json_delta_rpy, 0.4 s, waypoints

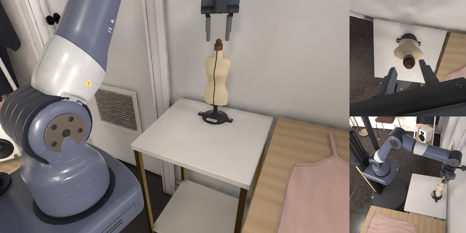R 628 12 312, 0 1 -100, 60 -80 -1, 50. Base. Camera -46 -388 507, 63 57 -54, 64 -76 -5

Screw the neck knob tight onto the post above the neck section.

{"arm": {"position": {"x": -64.0, "y": -1.7, "z": 30.0}, "rotation": {"roll": -0.5, "pitch": -0.4, "yaw": 0.2}}, "base": {"forward": 0.0, "left": -0.1, "turn_left": 0.0}}
